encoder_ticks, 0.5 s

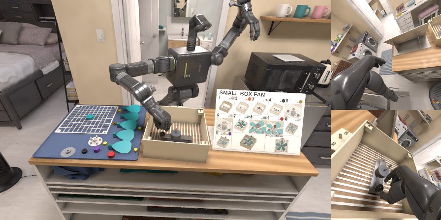R joints 102 78 -96 91 114 -61 -38, 480 -398 67, 0 0 -100, 69 72 0, 17, tips 16 24 124, 15 69 125, 6 43 73, -10 40 64, -21 39 58. L joints 18 136 47 104 134 -92 42, 262 239 442, 0 0 -100, -100 0 0, 96, tips 15 12 123, 21 -106 124, 4 -106 125, -13 -107 122, -28 -104 102. Torso joints 270. Base. Camera 1128 -680 640, -76 35 -55, 40 92 3
3204,2936,958,3089,3342,1351,1613,17,16,24,124,15,69,125,6,43,73,-10,40,64,-21,39,58,2249,3595,2579,3233,3568,1002,2530,96,15,12,123,21,-106,124,4,-106,125,-13,-107,122,-28,-104,102,270,0,0,2048

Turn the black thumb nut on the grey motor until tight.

3299,2918,970,3064,3350,1250,1652,17,16,24,124,15,69,125,6,44,74,-10,40,66,-21,39,59,2249,3595,2579,3233,3568,1002,2530,96,15,12,123,21,-106,124,4,-106,125,-13,-107,122,-28,-104,102,270,0,0,2048
